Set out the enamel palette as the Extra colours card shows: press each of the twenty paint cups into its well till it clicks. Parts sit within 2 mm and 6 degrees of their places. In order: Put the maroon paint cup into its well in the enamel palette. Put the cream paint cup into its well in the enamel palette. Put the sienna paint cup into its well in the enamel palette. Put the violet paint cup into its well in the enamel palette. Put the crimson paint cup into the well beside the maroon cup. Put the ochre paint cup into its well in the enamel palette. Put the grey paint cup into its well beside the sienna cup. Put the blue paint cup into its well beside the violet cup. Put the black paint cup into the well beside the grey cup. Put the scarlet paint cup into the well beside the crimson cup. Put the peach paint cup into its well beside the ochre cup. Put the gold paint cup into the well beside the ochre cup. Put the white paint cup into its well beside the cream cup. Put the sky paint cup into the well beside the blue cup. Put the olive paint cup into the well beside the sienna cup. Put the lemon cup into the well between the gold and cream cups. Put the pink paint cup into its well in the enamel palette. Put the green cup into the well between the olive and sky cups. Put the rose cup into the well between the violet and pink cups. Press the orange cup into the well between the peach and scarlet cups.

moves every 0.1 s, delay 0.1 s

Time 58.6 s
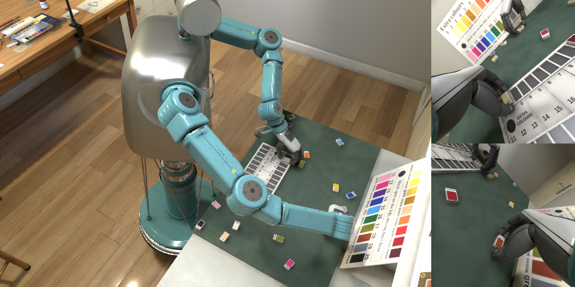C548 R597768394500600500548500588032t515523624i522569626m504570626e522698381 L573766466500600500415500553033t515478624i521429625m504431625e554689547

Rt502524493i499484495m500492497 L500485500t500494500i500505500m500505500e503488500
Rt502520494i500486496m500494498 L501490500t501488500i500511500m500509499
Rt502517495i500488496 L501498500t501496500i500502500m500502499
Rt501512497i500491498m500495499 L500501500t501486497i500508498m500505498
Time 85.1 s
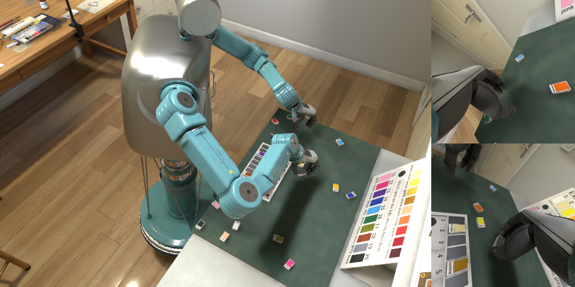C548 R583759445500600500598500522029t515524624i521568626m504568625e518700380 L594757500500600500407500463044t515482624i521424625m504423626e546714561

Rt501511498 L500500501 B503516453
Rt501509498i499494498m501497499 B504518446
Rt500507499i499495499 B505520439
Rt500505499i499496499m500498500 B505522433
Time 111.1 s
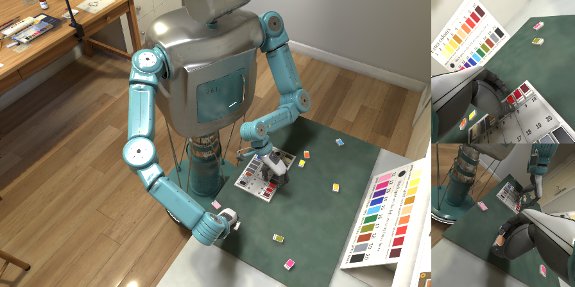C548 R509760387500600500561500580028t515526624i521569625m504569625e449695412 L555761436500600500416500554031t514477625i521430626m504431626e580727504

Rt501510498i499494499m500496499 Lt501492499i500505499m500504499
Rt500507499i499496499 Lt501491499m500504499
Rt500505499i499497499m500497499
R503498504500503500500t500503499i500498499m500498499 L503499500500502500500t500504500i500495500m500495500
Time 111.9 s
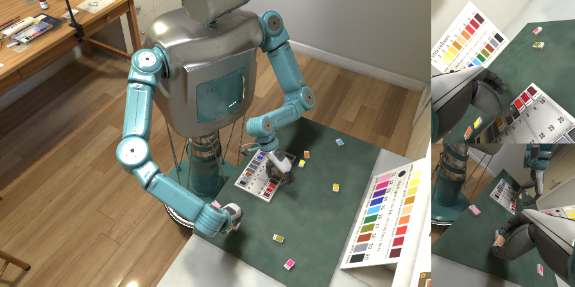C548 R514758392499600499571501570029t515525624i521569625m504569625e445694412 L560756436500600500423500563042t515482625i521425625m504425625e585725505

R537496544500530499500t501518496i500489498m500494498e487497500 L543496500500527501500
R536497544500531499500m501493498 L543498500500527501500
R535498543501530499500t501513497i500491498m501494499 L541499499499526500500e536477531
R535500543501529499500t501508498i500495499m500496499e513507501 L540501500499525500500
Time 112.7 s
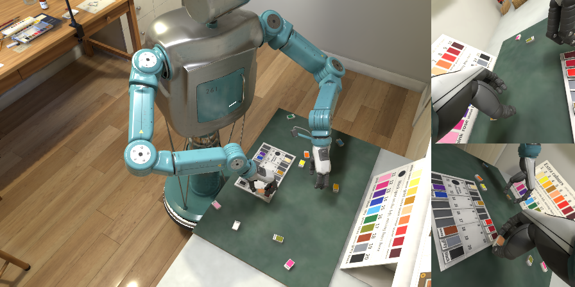C548 R544758428499600500600501493028t515525625i521569625m504569626e448699414 L594756435500600501488499599043t515483625i521424626m504424625e614709527

R537508543500531499500i499499500 L543506499500526501500
R533509539500528499500t501508499i499496500m500497499 L539507499499524501500
R523509528499521500500t501513497i499494499m500496499 L528506500499518500500
R514507516499513500500t501515496i500491498m500494498 L516505500499511499500
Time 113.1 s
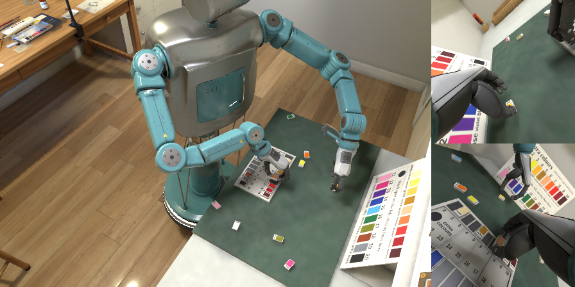C548 R558760443500600500590500457029t515525624i521569625m504569625e468713424 L610758434500600501520500598043t515483625i521424626m504424625e618702529

R506505507t501513497i500492498m500495499 L506503500
R501502502500502500500t500509498i500494499e504499500
Rt500508498i500495499m501496499
R500500500t500506499i500496499m501497499 L500500500
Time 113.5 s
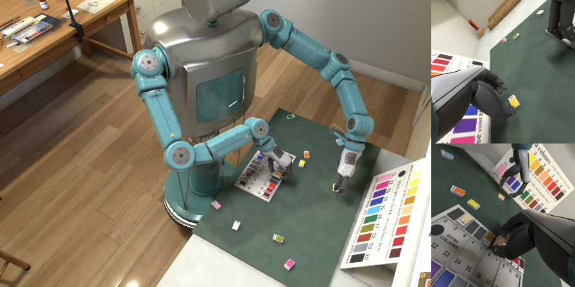C548 R562762447500600499584499446027t515526624i521569625m504568626e474716429 L614760434500600500530500595043t515483625i521424626m504424625e618703527

Rt500505499i500497499
Rt500504499
R500502500500499500500m500498499 L500502499
R500505500500497500500t500506499m500497499 L499508499501501501500
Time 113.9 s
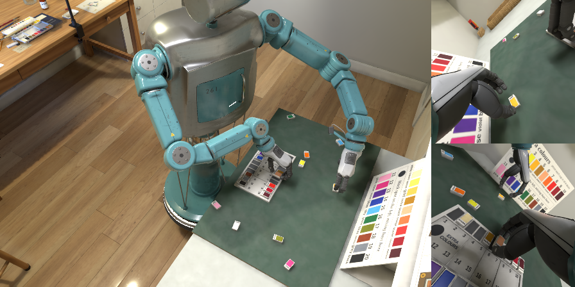C548 R562762447500600499584499446029t515525624i521569625m505568625e474715429 L614760434500600500530500595043t515483625i521424626m504424625e618703527

R499509499501497500500t500510498i500496499 L499513499
R499509499t501513497i500494499m500496499 L499514500
R500507500t500508498i500496499m500497499 L500513500
R500505500t500501500i500499500m500499500 L500510501
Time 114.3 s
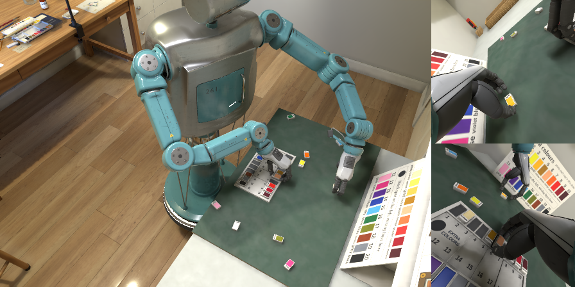C548 R561766447500600500586500449028t515526624i521569625m504569625e473716429 L614765434499600501531500595043t515483625i521424626m504424625e617704526

R500503500t500498500i500501500m500501500 L500507500t500494500i500504500m500504500
Rt500498500i500502500m500502500 L500505500t500493500i500505500m500505500
Rt500498500i500503500m500503500 L500504500i500505500m500505500
Rt500497500i500503500m500503500 Lt500496500i500505500m500505500
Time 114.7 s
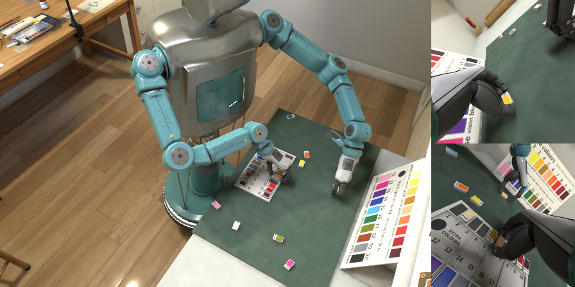C548 R561766447501600500586500449031t515524624i521570625m504569625e473717429 L614767434499600500531500595037t515479625i521427626m504427625e616706526

R500498500t500496500i500503500m500505500 Lt500493498i500505499m500502499
R500490500i500501500m500506501 Lt501481495i500512497m500506498
R500485500t500505500i500496500m500497500 Lt502474491i499516495m500508497
R500490500t500510500i500490500m500489500 Lt503476492
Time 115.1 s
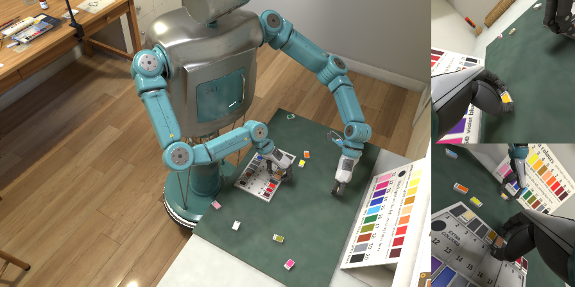C548 R561764447501600500586500449039t515520624i521573625m504574625e473716429 L614768434499600500531500595027t515473624i521431625m504430625e616706526

Rt500509500i500492500m500491500 Lt503478493
R501501500t501512498i500493499m500497499 Lt502480494i500515496
R501502500t500501500i500498500m500498500 L500499500t502482495i500513497
R500502500t500503499i500497499m500498499 L500497500t502484496i500512497m500506498
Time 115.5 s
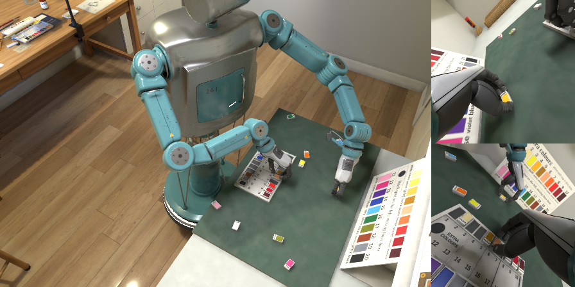C548 R561762447500600500586500449020t515530624i521564625m504565625e473715428 L614768434500600500531500595026t515473624i521431625m504431625e616706526

R500503500t501515495i499489497m500493498 L500495500t501486497i500510498m500505499
R500508500t500500501i500499500m500498500 L500492500t501488497i500508498m500504499
R500512500t501506498i500497499m500498499 L500490499t501490497i500507498
R500513500t499491503i500506502m500503502 L500490499t501492498i499506498m500503499
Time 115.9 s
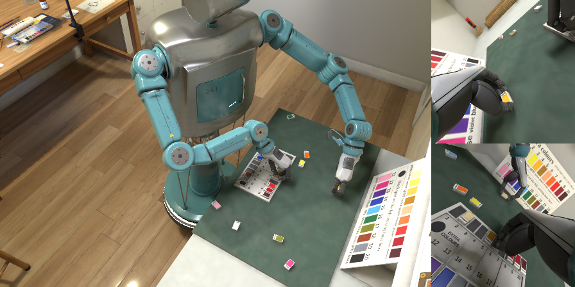C548 R562764447501600500586499449005t516539622i521558624m504560623e473716429 L614765434500600500530500595027t515473624i521431625m504431625e616705526

R498516500500500501500t500495501i500503501m500503501 L500491500t501493499i499505499
R498516500t500501500i500499500m500501501 L501492500t501490498i499507499
R498510500500500502500t500503500i500498500 L501493499t501486497i500509498m501504499
R498491500t500499501i500501501m500503502e502493495 L501495499
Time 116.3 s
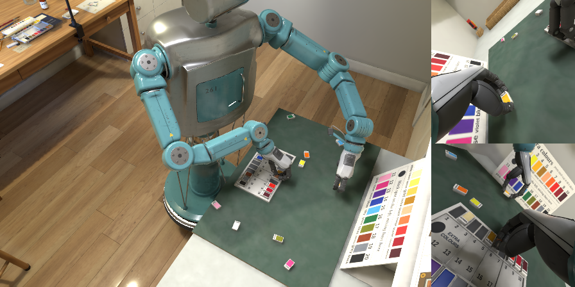C548 R562765447502600500586499449005t516539622i521558624m504559623e473717429 L614761434500600500531500595028t515474624i521431625m504431625e617704526

R498476500t500492502i500506501m500505502 L501497499t501487497m500505499
R500476499t499488502i500508501m500506501 Lt501489497i500507498m500504499
R499490500 Lt501490498
Rt500494501 L500500500t501492498i500506499m500503499
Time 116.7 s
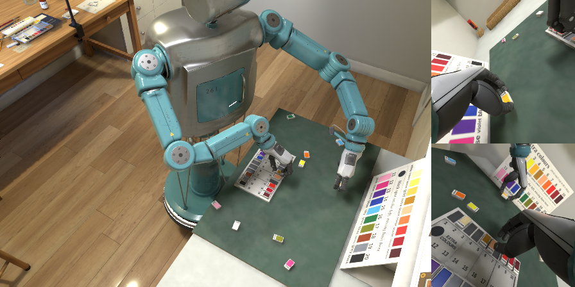C548 R562758447500600500586500449015t516533623i521563625m504564625e474713427 L614760434500600500530500595027t515474624i521432625m504431625e617703527

hold
Rt500498500i500501500
R497498496500503500500t500493500i500506500m500506500 L497499502499504500500i499505499
R493496490500508500500t500490500i500510500m500510500 L491497504499510500500
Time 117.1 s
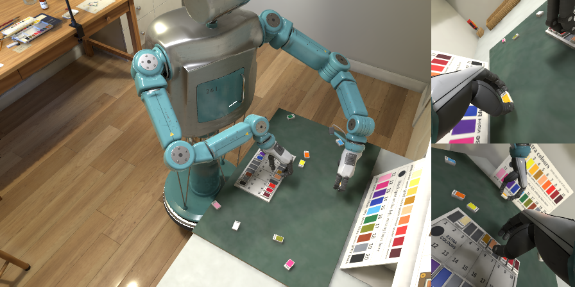C548 R561758447500600500586500449024t515527624i521566625m504566625e474713427 L614760434500600500531500595028t515474624i521432625m504431625e617703527

R484495479500517500500 L481496509500521500500
R474494467500527500500 L470495514500533500500
R468495459500533500500e482502495 L462496518500542500500
R466497456500536500500t500499500e483501495 L460498519500545500500
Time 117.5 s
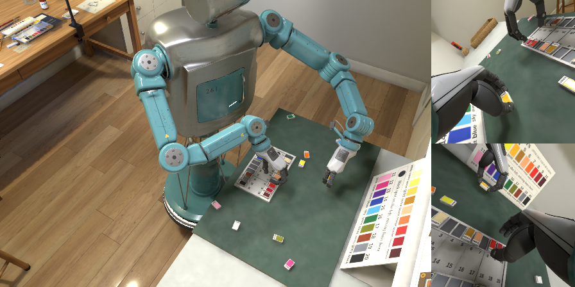C548 R553755437500600500567500426043t515518624i521576625m504576625e470714426 L604758439500600500563500578028t515474624i521432625m504431625e617703527

R466499455500536500500 L459500519500546500500
R465501455500536501500 L459501519500546500500e493500480
R465503455500537501500 L459502519501546500500e491500477
R465504456499537501500 L460504519501546500500e488502475
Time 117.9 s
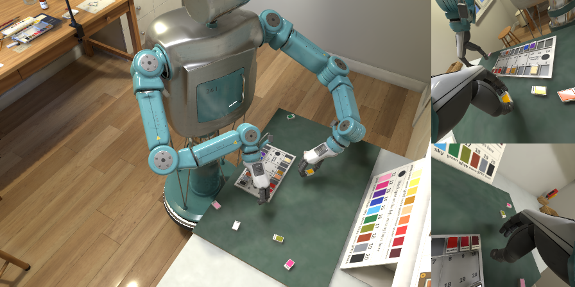C548 R538755418500600501522501402044t515518624i521576625m504576625e462715425 L588758447501600499597500523028t515474624i521432625m504431625e615704521

R466506456499536501500 L460506519501545500500e486504475
R467508457500535501500 L461507519501543500500e484504475
R474509466500528500500 L469507515501535500500e486504479
R483508478499518500500 L479506509501523500500e489503485
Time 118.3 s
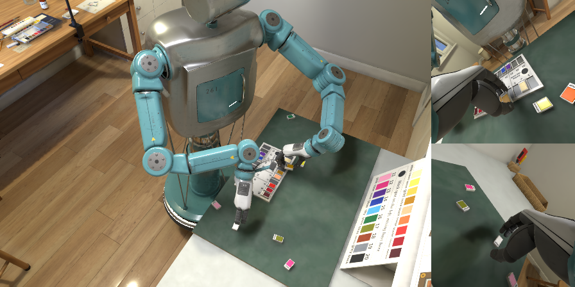C548 R524758400500600501471501404044t515518624i521576625m504576625e459716425 L572761455500600499592500461028t515474624i521432625m504431625e610705511

R492506489499509500500 L489505505501512500500
R497502496
hold
hold
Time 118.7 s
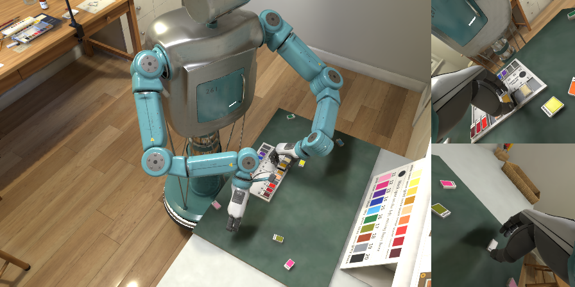C548 R521760396500600500459500409044t515518624i521576625m504576625e458717425 L568762457500600500585500447028t515474624i521432625m504431625e606706507

R500506501500500501500 L501504500500501501500
R500512501 L501508500500503501500
R500515501 L500509500
R500513500 L500508499t500494499i500504499m500502500
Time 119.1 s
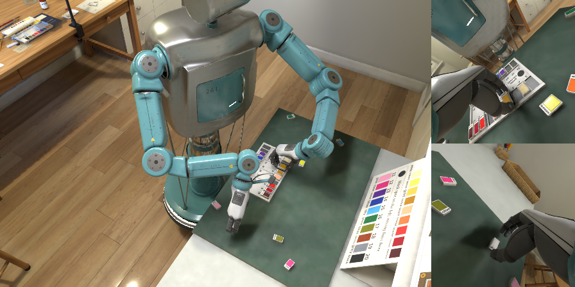C548 R521763396500600500459500409044t515518624i521576625m504576625e458718426 L568764457499600500583501445028t515474624i521432625m504431625e606707507

R500511500 L500506499t500498500i500501500m500501500
R500508500t500503500i500498500m500498500 L500503500t500501500i500499500m500499500
R500505500t500505500i500496500m500496500 Lt500501500i500499500m500499500
R500503500 Lt500502500i500498500m500498500
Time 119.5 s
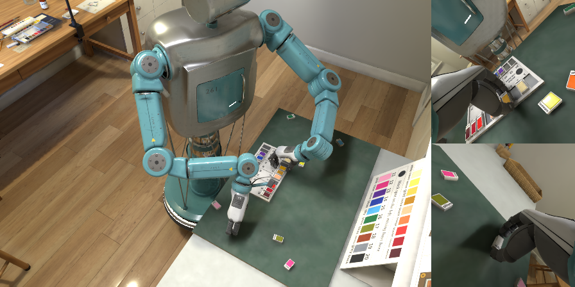C548 R520767396500600500459500409042t515519624i521575625m504575625e458719427 L568766457499600500583501445030t515476624i521430626m504430625e605707506

Rt500504500i500496500m500496500 Lt500502500i500497500m500497500
R500501500t500504500i500496500m500496500 L500499500t500504500i500496500m500496500
Ri500496500m500496500 L500492500t500504500
Rt500503499i500499500m499500500 L500485500t500497500i500504500m500504500
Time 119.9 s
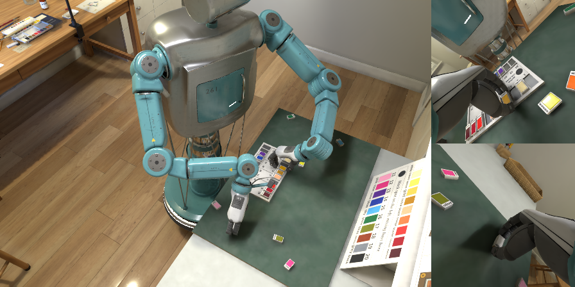C548 R521768396500600500459500409032t515524624i521570625m504570625e458720427 L568766457499600500583501445036t515478624i521427626m504427625e605707507

Rt501516496i500491498m500496499 L500488500t500494500i500511500m500510500
Rt503529490i500482495m500491497 L499496500t500489500i500511500m500511500
Rt503533487i499478492m501488496 L499501500t501490498i500506498m500503499
Rt503530489i499479493m500489496 L499502500t500499500i500503500m500502500
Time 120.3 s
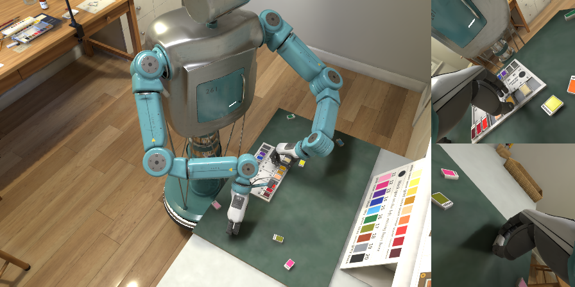C548 R521768396500600500459500409026t515528623i521569625m504569625e458720427 L568762457499600500583501445020t515472624i521436626m504436626e606706507

R500497500t503528490 L500502500t500498500m500502500
R500495500t502525492i500483495m500490497 L500503500t501490497i500509498m500506499
R500493500t502521494i500486496m500492498 L500507500t500500501i500501500m500502500
R500491500t501516496i500489498m501495499 L500511500t500496499i500503499m500502499
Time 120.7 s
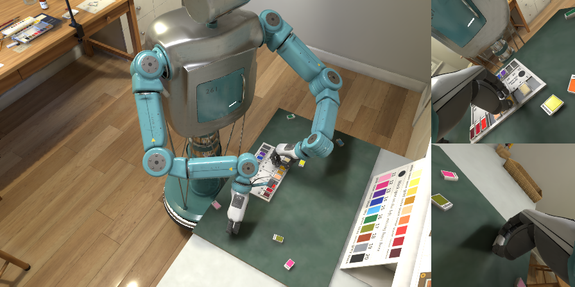C548 R521767396500600500459500409026t515527624i521568625m504569624e458719427 L568763457499600500583501445014t515468624i521439625m504438625e606706507

R500490500t501512497i500492498m500496499 L500512500t499505502i500496502m500499501
R501490500t501508498i500494499m500497499 L500516500i501495501m500498501
R501492499t501506499i500496499m500498500 L500516500t498506502i501494502m500497502
R501493499t500505499 L501513500t498510502i501490502m500493502
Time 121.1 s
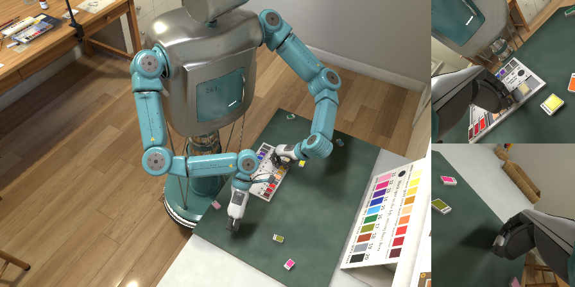C548 R520762397500600500459500409028t515526624i521568625m504569625e458718426 L567764457499600500583500445007t517464623i521443624m504440624e605707506

R501494499t500506498m500498499 L501496501t497514502i500487502m500491502
R501496499t500507498 L501479501500500500500t497516502i500485502m500490502
L500477500t498509501i500491501m500494501
Rt501512498i499493498m500496499 Lt500499500i500501500m500500499
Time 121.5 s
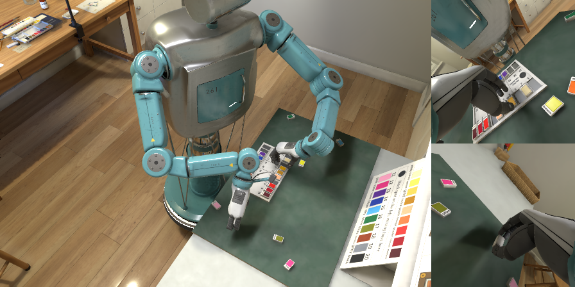C548 R521760396500600500459500409028t515525624i521568625m504569625e458718426 L568759457500600500583500445031t514477625i521430626m504431626e606706507

Rt502518495i499489497m500494498 Lt501496499i500505499m500503499
R500500499t502520494i499487496m500493498 Lt501496499
Rt502519495i500487497
R503498504500498500500t502517495i500488497e501497498 L503498502500501500500t500505500i500494500m500494500
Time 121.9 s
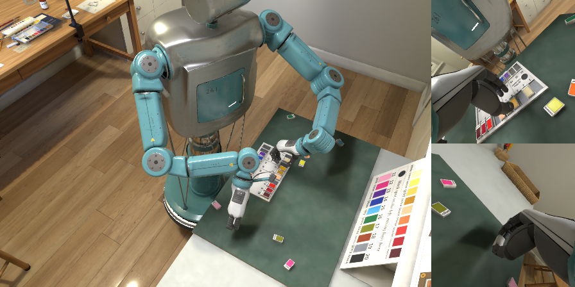C548 R521760396500600500459500409027t515527624i521568625m504569625e458718426 L568758457500600500583500445025t515474624i521433625m504433625e607705507

R508496511500494500500t501516496i500489497m501494498 L509496505500503500500t500509500i500490500m500490500
R517493523500488500500t501515497i500490498m501495499 L520494510500506499500e510490507
R528492539500479500500t501513497i500491498 L533493517500509499500
R536492550500473500500t501513497i500492498m500496499 L543493523501512500500
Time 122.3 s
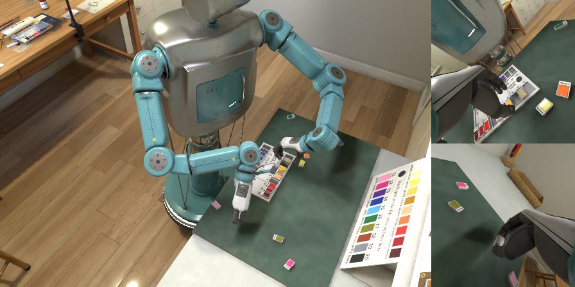C548 R526758403500600500471500404027t515526624i521568625m504569625e460717425 L574756460500600500580499440042t515481624i521424625m504424625e609703508

R540494555500471500500t501510497i499493498m500496499e523500507 L547495525501513501500e517485519
R540497556500470500500t501507498i499495499m500497499e525499508 L548497525500514500500e517480518
R540499556501470500500t500506499i499496499m500498499e526499510 L548499525500514499500e517477517
R540501556501470500500t501507499e528499512 L547500526500514499500e514480517
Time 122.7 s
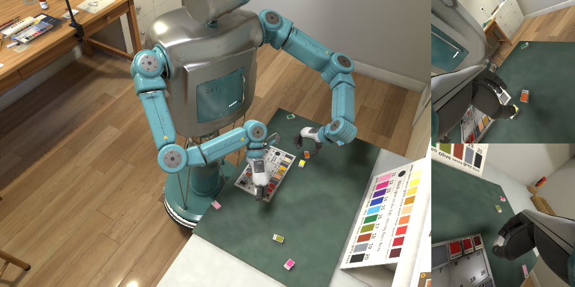C548 R540756423500600499508499400028t515526624i521568625m504569625e469717428 L591754469500600500569500427044t515482624i521423625m504424625e616697516

R541502555501470500500t501510498i500494498m500497499e529498513 L547501525500513500500e512481516
R540504555501470500500t501511497i500493498e529498515 L547503525501513500500e509486515
R540506556501470499500m500496499e528498517 L548505525501514500500e507491515
R539508555500470499500t501512497i500492498e528497519 L547507525500514499500
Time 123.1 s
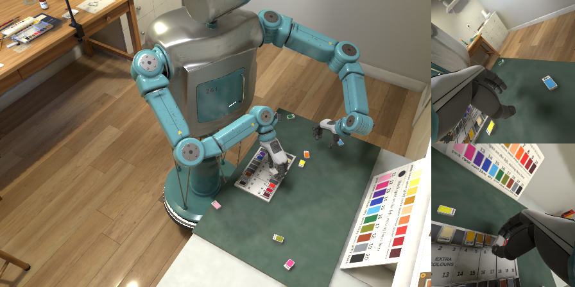C548 R560757449499600500554500416028t516526624i521568625m504569625e481717434 L613755480500600500551500414044t515482624i521423625m504424625e621689523

R539510554500471500500t501514497i500491498m500495499e527496521 L546508525500513499500
R532511545501476500500t501516496i500490498e523497519 L538508521500511499500
R522510530501484499500 L526508514500508500500
R512507516501491499500t501515496 L514506507
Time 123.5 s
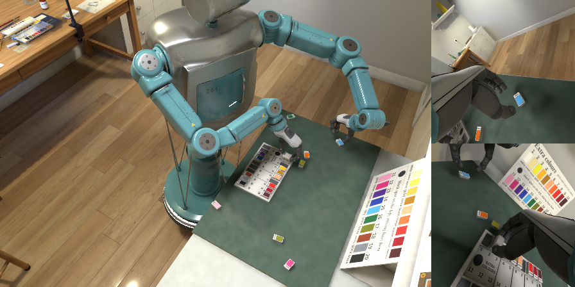C548 R574761468499600499580500440027t516526624i521568625m504569625e493715442 L630758489500600500537500407044t515482624i521423625m504424625e623687529

R505504506t501513497i499492498 L506503502500502499500
Rt501511497i499493498
Rt501510498m500496499
Rt500509499i500494499m500497499
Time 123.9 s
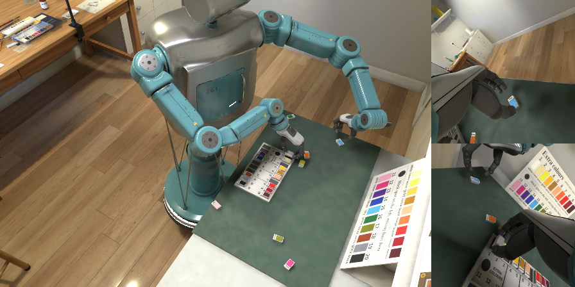C548 R577763472500600500585500447027t516526624i521568625m504568625e495715444 L634760491500600500532500405044t515482624i521423625m504424625e624688529

Rt500508498
R500503499i500495499 L499506500500499500500
R499507499501500499500t500507498i500496499m500498499 L498513500
R499509499t500505499i500497499 L499515500
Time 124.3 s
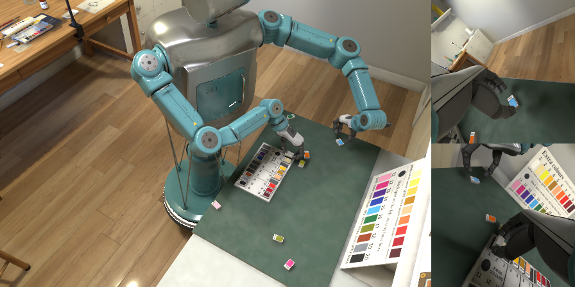C548 R577763472500600500585500447028t515525624i521568625m504568625e495715444 L633761491500600500533500406044t515482624i521423625m504424625e623688529

R500507499500500500500t500504499 L500513499
R500505500t500501500i500499500m500499500 L500510500
R500503501t500499500i500501500m500501500 L500508500t500497500i500502500m500502500
R500502500 L500506500t500495500i500505500m500505500
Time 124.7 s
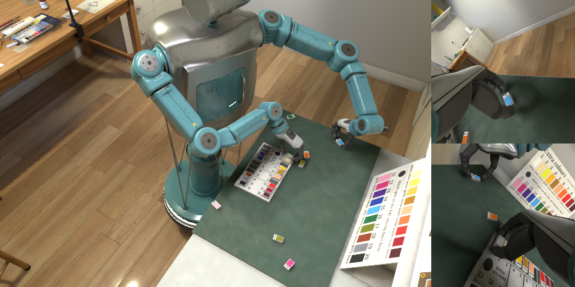C548 R577766472500600500585500447029t515524624i521569625m504569625e494717444 L633766491500600500533500406044t515482624i521423625m504424625e622691528

Rt500498500i500502500m500502500
Rt500498500i500502500m500503500 L500502500t500496500i500505500m500505500
R500499500t500496500i500504500m500504500 Lt500497500i500504500m500505500
R500491500i500504500 L500500500t500497500i500504500
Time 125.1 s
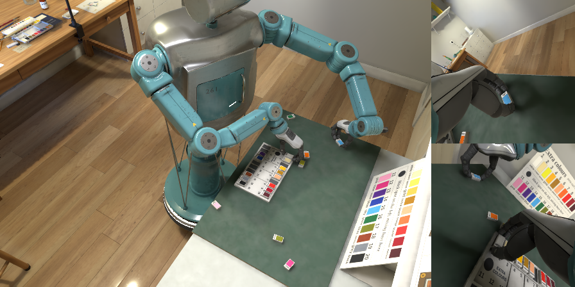C548 R577766472500600500585500447034t515523624i521571625m504571625e494717445 L633768490500600500533500406033t515477624i521429625m504429625e622692527

R500484500t500503500i500497500m500497500 Lt501492498i500505499m500502499
R500488500t500510500i500490500m500490500 Lt502478494i499513496m500506498
R501497500t500505500i500498500m500499500 Lt503466487i499521493m500510496
R501501500t501517496i500490498m500495499 Lt503470489i499520493
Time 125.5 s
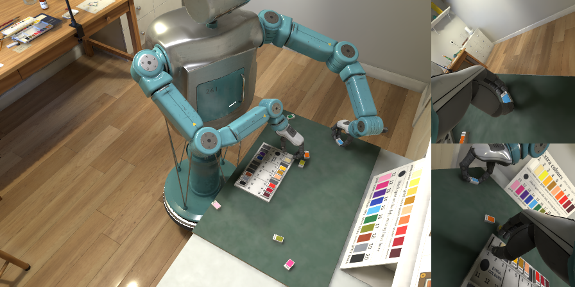C548 R577762472500600500584500446026t515526624i521567626m504567625e494716444 L633768490500600500533500406027t515474624i521432625m504432625e622692527

R500502500t500502500i500496500m500497500 Lt503472490i499520494m500511497
R500502500t500502500i500496500 L500498500t503475492i500518495m501510497
R500503500t499498502i500499501m500496501 L500495500t502479494i500515496m501508498
R500507500t500507498i500495498m500497499 L500492500t501484495i500511497m501506498
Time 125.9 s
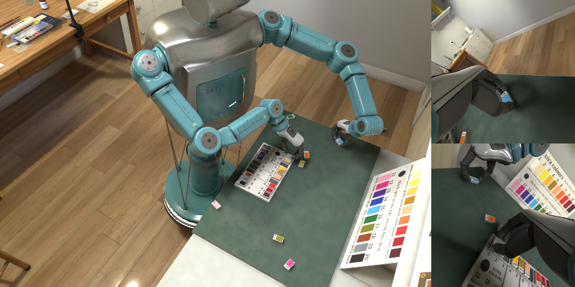C548 R577763472500600500585500447017t515532624i521563625m504564625e494716444 L633767491500600500533500406026t515473624i521432625m504432625e622692527

R500511500t502522492i499485495m500493497 L500491500t501488497i499508498m500504499
R499515501t500503499i500498499m500499500 L500490500t501492498i499505499m500503499
R498517501t501507498i500495499m500496500 L500490500t500494499i500504499m500502499
R496516502t501505499i500496499 L500491500t500494499
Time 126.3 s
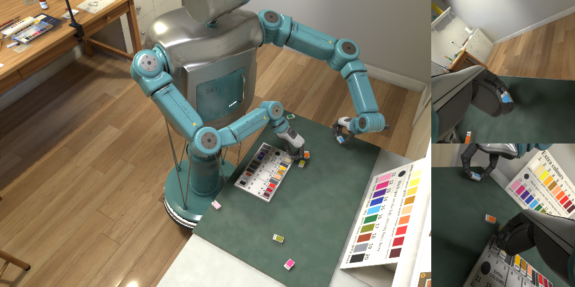C548 R578765471501600500585499447000t516543620i521555623m504559622e494716445 L633763491500600500533500406027t515475624i521432625m504432625e623690528

R497510501t501503499i500498500 L500493499
R497493501t500499500i500501500m500501501e501495496 L501495499t501490498i500505499m500503499
R497476501t500490503i500507502m500505502e504488492 L501496500t501488497i500507498m500504499
R499474500t499484504i500511502m500508502 Lt501487497
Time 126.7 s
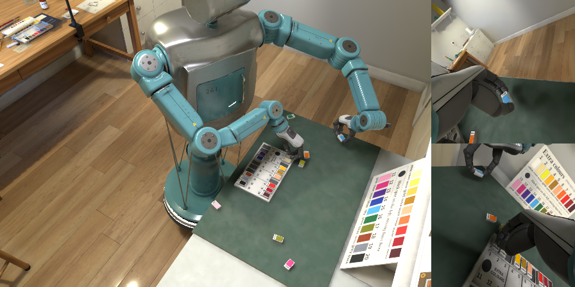C548 R577763472500600500585500447000t516543621i521555623m504559623e494716444 L633760490500600500533500406028t515475624i521432625m504432625e623689529

Li499508498m500505499
Lt501487497
Lt501486497
hold
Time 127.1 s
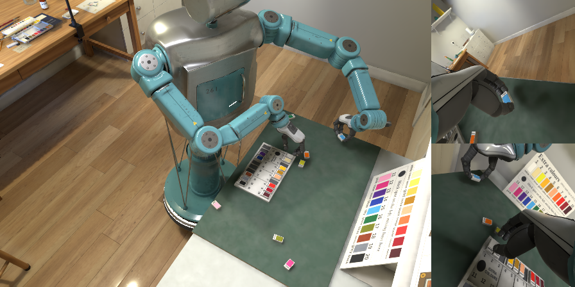C548 R577758472500600500585500447022t515528624i521566625m504566625e495714443 L633760490500600500533500406027t515475624i521432625m504432625e623688529

R499498496t500495500i500504500m500504500 L496498499500499500500t501488497
R497495488500499500500t500490500i500510500m500510500 L488495496500497500500t501489498
R494492473t500490500 L473493491500494500500t501490498i500507499m500504499
R490492455500498500500 L454492485500490500500t501491498i500506499e499500496
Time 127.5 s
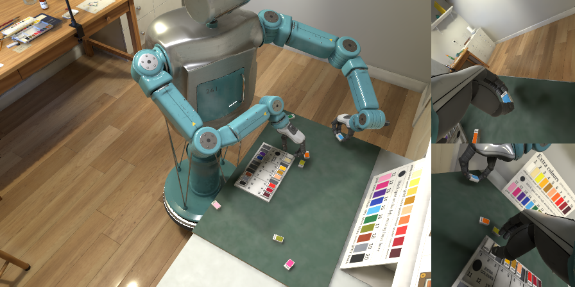C548 R576756468500600500585500447035t515522625i521572625m504572625e494713441 L630759490500600500536500407027t515475624i521432625m504432625e623688529

R486493443500497500500 L442493482500488500500t501491498i500505499m500503499e498502492
R485494437500496500500 L437494481500486501500t501493499i500504499e496505489
R485496437500496500500 L435496481500486501500t500494499i500503499m500502499e494508485
R485498436500496500500 L434498480500486501500t500495499e492509482
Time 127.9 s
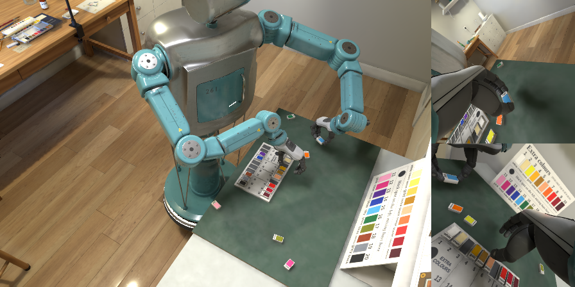C548 R570754445500600500587500451043t515518624i521576625m504576625e483709429 L606756483501600500552500415028t515475624i521432625m504432625e623689527

R484501436500497500500 L434501480500485501500t500495499i500502499e490511479
R485502436500497500500 L434503480500485501500t500494499i500503500e488513478
R485504436500497500500 L434504480500486501500t500492498i500505499m500503499e486514476
R485505436500496500500 L434506480500486501500t501490498i500506499m500504499e483515474
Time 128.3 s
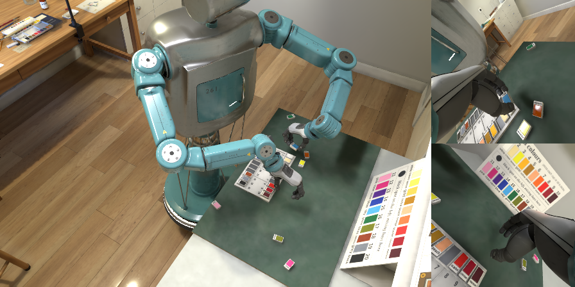C548 R563754418500600500590500456044t515518624i521576625m504576625e470704420 L578756475501600500568500427028t515475624i521432625m504432625e618693519

R485507437500496500500 L435508480500486501500e480516474
R485509439500497500500 L436510480500486501500t501491498m500503499e478516474
R487510449499498500500 L446511484499488501500t500492498i500505499
R491510465499498499500 L463511489499491501500
